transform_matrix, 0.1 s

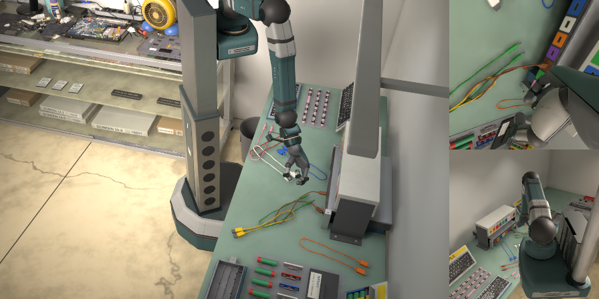R 65 -633 133, -54 -71 -46, 79 -23 -57, 12, tips 18 28 106, 17 66 108, 6 43 74. Base. Camera -495 -1496 1255, 24 68 -69, 95 -33 0
matrix: -0.300 0.789 -0.537 0.065 0.666 -0.230 -0.710 -0.633 -0.683 -0.570 -0.456 0.133; gripper: 0.012; thumb: 0.018 0.028 0.106; index: 0.017 0.066 0.108; middle: 0.006 0.043 0.074
base: 0.000 0.000 0.000

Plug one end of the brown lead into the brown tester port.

matrix: -0.189 0.810 -0.555 0.061 0.696 -0.288 -0.658 -0.633 -0.693 -0.511 -0.509 0.127; gripper: 0.011; thumb: 0.018 0.029 0.106; middle: 0.006 0.043 0.073
